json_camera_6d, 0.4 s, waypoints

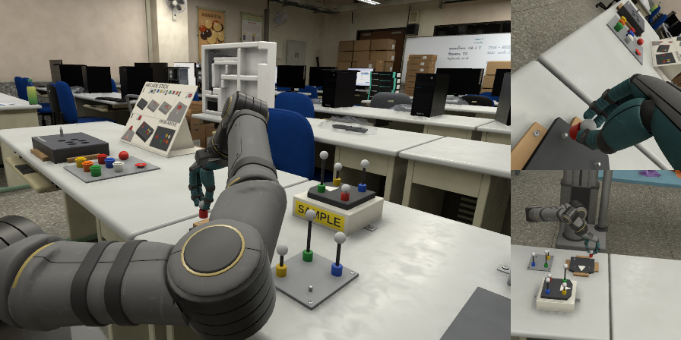R -105 64 692, -5 96 29, -64 -25 72, 13, tips 13 26 105, 18 52 106, 3 52 106. Base. Camera 326, 2 -96 -28
{"arm": {"position": [-0.105, 0.064, 0.692], "rotation": [-0.764, 0.146, -0.628, -0.643, -0.255, 0.723], "gripper": 0.013, "thumb": [0.013, 0.026, 0.105], "index": [0.018, 0.052, 0.106], "middle": [0.003, 0.052, 0.106]}, "base": [0.000, 0.000, 0.000]}

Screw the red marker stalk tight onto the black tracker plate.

{"arm": {"position": [-0.106, 0.078, 0.694], "rotation": [-0.776, 0.143, -0.614, -0.629, -0.256, 0.734], "gripper": 0.000, "thumb": [0.013, 0.031, 0.103], "index": [0.018, 0.049, 0.106], "middle": [0.003, 0.050, 0.105]}, "base": [0.000, 0.000, 0.001]}
